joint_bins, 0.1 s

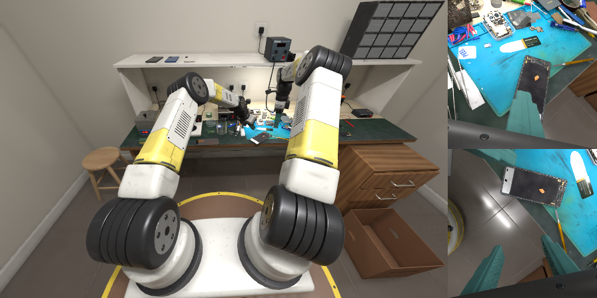R joints 19 51 10 61 -22 68 -68, 725 -353 177, -2 -6 -100, 89 -45 1, 59. L joints -11 68 23 64 -15 23 -24, 793 -232 105, 35 -49 -80, -77 -64 6, 0. Camera -49 -5 660, 75 -3 -66, -4 -100 0

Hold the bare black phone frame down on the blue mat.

127 137 130 118 125 129 115 124 131 141 140 117 124 127 110 0
